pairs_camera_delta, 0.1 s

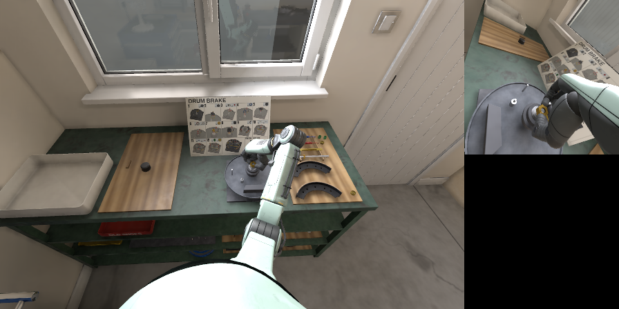R 94 48 895, -2 66 75, -78 -48 40, 9, tips 22 36 128, 24 74 130, 8 54 76, -14 52 68. Base. Head -14 48. Camera 804, 0 -67 -74

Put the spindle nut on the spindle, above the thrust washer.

position x=+1 y=+2 z=+1 rotation rx=+0.0 ry=+13.4 rz=+14.8 grip=-9 thumb thumb_x=+2 thumb_y=+13 thumb_z=-6 index index_x=+2 index_y=-14 index_z=-8 middle middle_x=+0 middle_y=-1 middle_z=+1 ring ring_x=+0 ring_y=+0 ring_z=+0 | base forward=+0 left=+0 turn_left=+0.0
